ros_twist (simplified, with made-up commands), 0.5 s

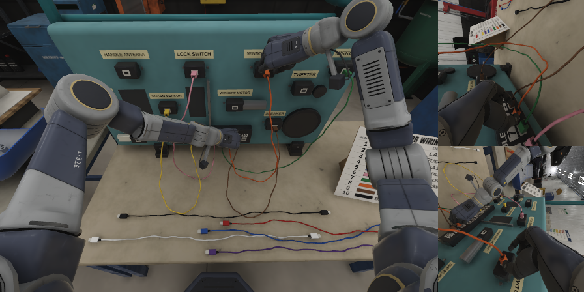R 632 -152 464, 71 1 -70, -5 100 -3, 12, tips 15 28 124, 15 66 126, 6 43 74, -10 40 66, -21 39 59. L 636 -45 144, 67 -1 -74, 9 99 6, 11, tips 15 -30 124, 15 -66 125, 7 -45 63, -10 -43 56, -22 -42 51. Base. Head 0 48. Camera 114 -1 710, 67 0 -75, 0 -100 0

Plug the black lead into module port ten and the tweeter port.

right_twist: {linear: {x: -0.165, y: -0.005, z: 0.025}, angular: {x: 0.00, y: 0.00, z: -0.15}}
right_gripper: {position: 0.014}
right_thumb: {thumb_x: 0.000, thumb_y: 0.000, thumb_z: 0.000}
right_index: {index_x: 0.000, index_y: 0.000, index_z: 0.000}
right_middle: {middle_x: 0.000, middle_y: 0.000, middle_z: 0.000}
right_ring: {ring_x: 0.000, ring_y: 0.000, ring_z: 0.000}
right_little: {little_x: 0.000, little_y: 0.000, little_z: 0.000}
left_twist: {linear: {x: -0.213, y: 0.001, z: 0.043}, angular: {x: 0.00, y: 0.00, z: 0.04}}
left_gripper: {position: 0.010}
left_thumb: {thumb_x: 0.000, thumb_y: -0.002, thumb_z: 0.000}
left_index: {index_x: 0.000, index_y: 0.005, index_z: 0.000}
left_middle: {middle_x: -0.002, middle_y: 0.001, middle_z: 0.013}
left_ring: {ring_x: 0.001, ring_y: 0.004, ring_z: 0.013}
left_little: {little_x: 0.000, little_y: 0.004, little_z: 0.008}
cmd_vel: {linear: {x: 0.000, y: 0.000}, angular: {z: 0.000}}
head: {pan: 0.00, tilt: 0.00}
